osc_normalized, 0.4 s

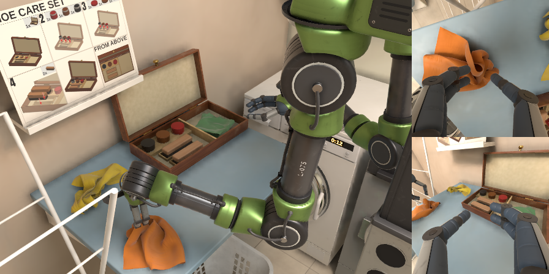R 450 -146 1101, 78 54 -31, 57 -82 0, 35, tips 0 -27 146, 12 25 147, -12 25 146. L 486 350 978, 13 -5 -99, 92 -37 14, 36, tips 0 27 146, 12 -26 147, -12 -26 147. Base. Camera -179 808 1815, 53 -61 -59, -75 -66 -1

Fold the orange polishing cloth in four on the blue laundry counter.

[0.000, 0.000, 0.000, 0.000, 0.000, 0.000, 0.45, 0.000, 0.000, 0.000, 0.000, 0.000, 0.000, 0.000, 0.000, 0.000, -0.005, 0.008, -0.153, 0.000, 0.000, 0.000, 0.43, 0.000, 0.000, 0.000, 0.000, 0.000, 0.000, 0.000, 0.000, 0.000, 0.000, 0.000, 0.000]
